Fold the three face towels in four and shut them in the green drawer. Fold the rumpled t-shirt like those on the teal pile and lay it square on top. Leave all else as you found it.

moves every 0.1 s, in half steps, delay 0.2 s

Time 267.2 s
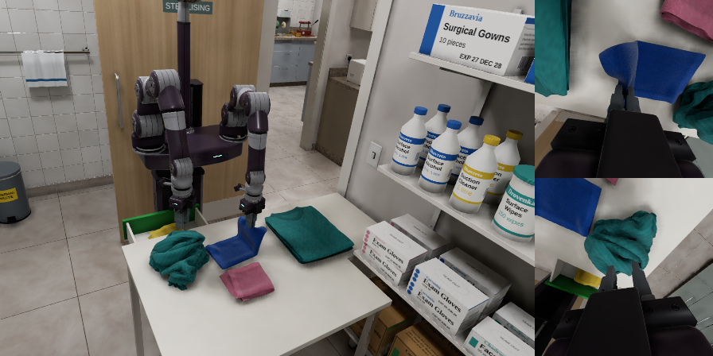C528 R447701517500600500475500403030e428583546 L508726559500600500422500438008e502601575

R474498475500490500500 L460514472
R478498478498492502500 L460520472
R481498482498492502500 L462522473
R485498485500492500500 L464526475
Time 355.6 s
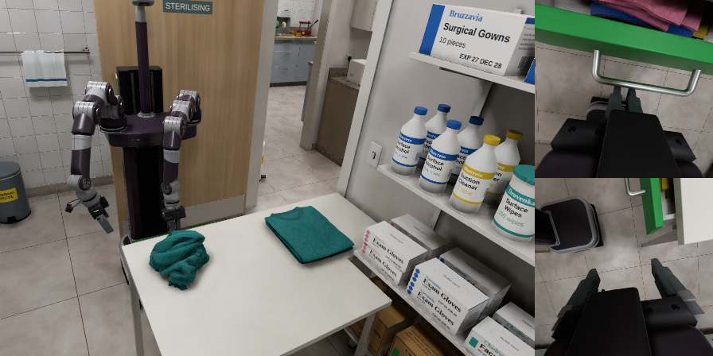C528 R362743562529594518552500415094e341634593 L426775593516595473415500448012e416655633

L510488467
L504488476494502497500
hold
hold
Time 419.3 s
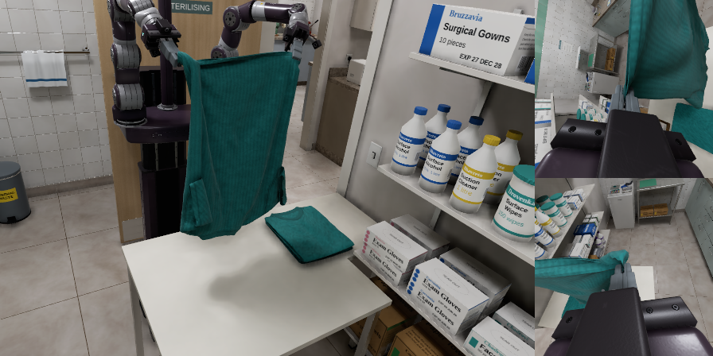C528 R450556509560547436427500431003e379536605 L533556560497551414471582549007e477539645

R490498498 L505496507
R488498498 L505496507
R488498498 L505498507
R501498504 L494498501
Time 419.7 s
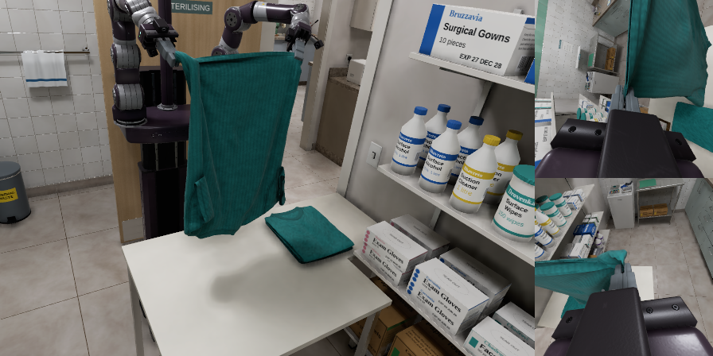C528 R448556509560547436427500431003e379536605 L535556560498550414471582549007e478539645

hold
hold
hold
hold
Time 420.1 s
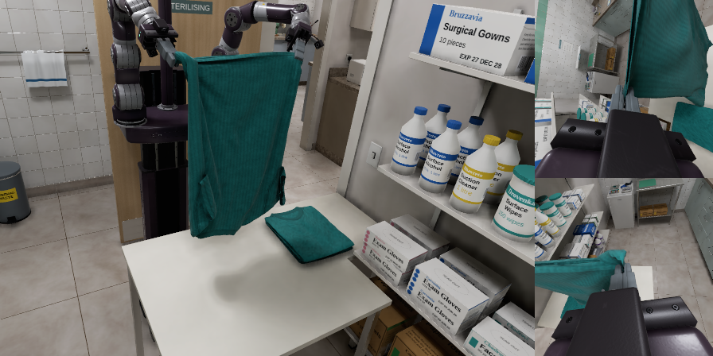C528 R448556509560547436427500432003e379536605 L535556560498550414471582549007e478539645

hold
hold
hold
hold
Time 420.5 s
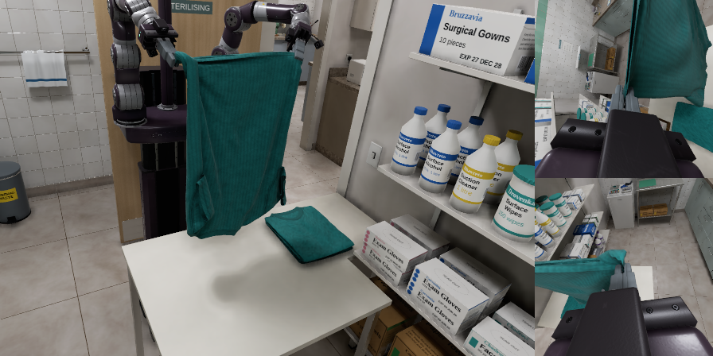C528 R448556509560547436427500431003e379536605 L535556560498551414471582549007e478539645

hold
hold
hold
hold
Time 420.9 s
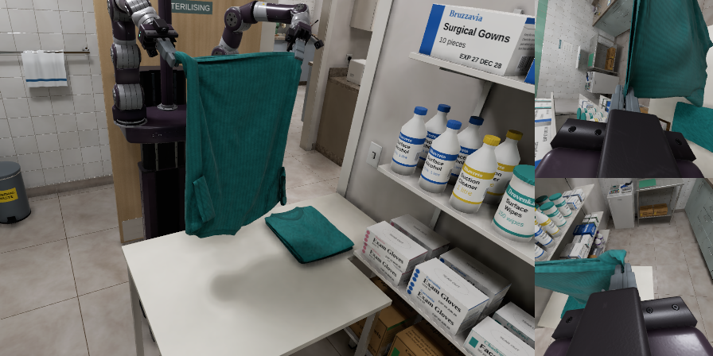C528 R448556509560547436427500431003e379536605 L535556560498551414471582549007e478539645

hold
hold
hold
hold
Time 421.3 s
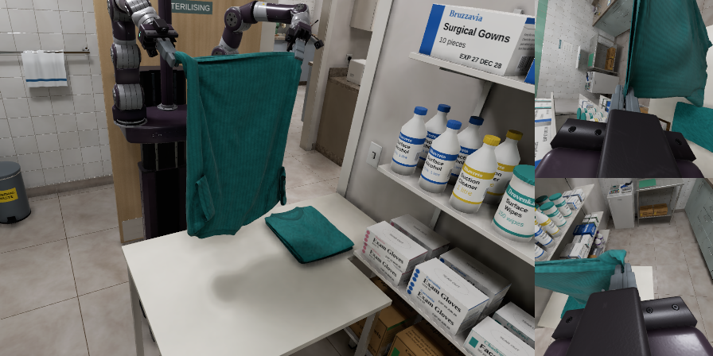C528 R448556509560547436427500431003e379536605 L535556560498551414471582549007e478539645

B501500500
B506501500
B516502500
R501500496 B527504500
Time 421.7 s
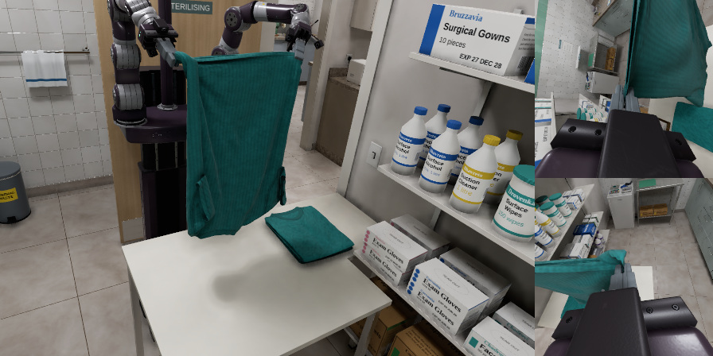C528 R448556509560547436427500431003e379536604 L535556560498550414471582549007e478539644

B536505499
B545506499
B552507499
L503500496 B556508499
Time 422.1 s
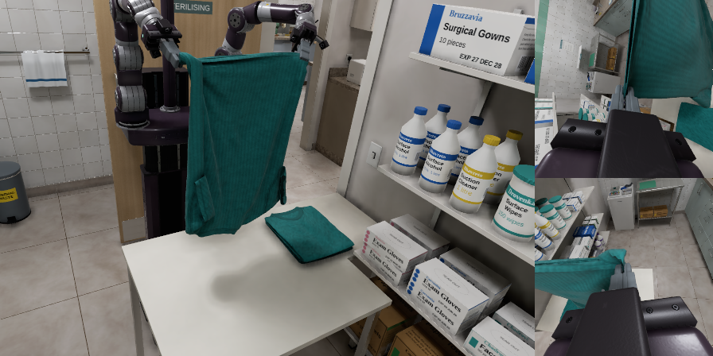C528 R455555499560547436427500432003e389536592 L542556551498550414471582549007e488539632

B560508499
B561508499
B559508499
B557508499
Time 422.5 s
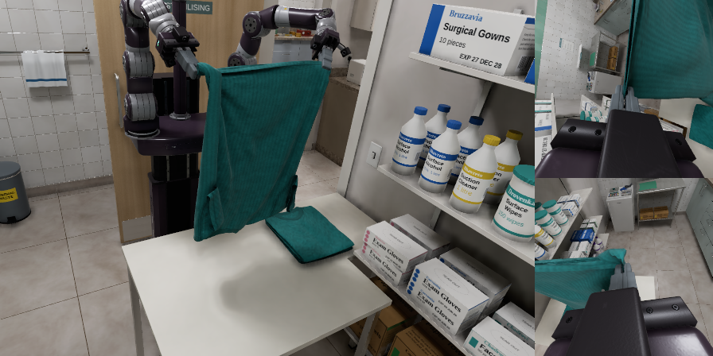C528 R472556478560547436427500432003e405536573 L558556530497550414471582549007e504539612

B552508499
B545507500
B537505500
B527503500
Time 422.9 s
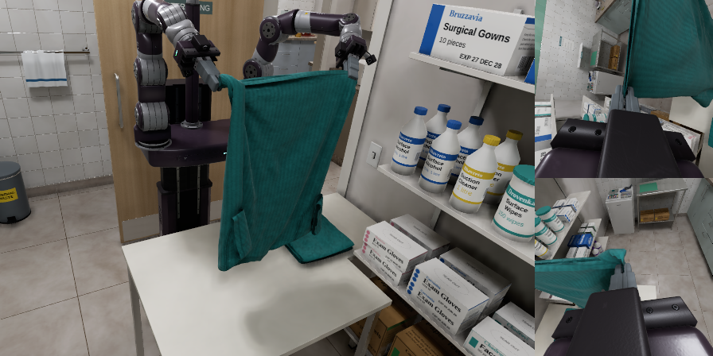C528 R487556459560548436427500432003e419536555 L574556510497551414471582549007e518539594

B517502499
hold
hold
hold
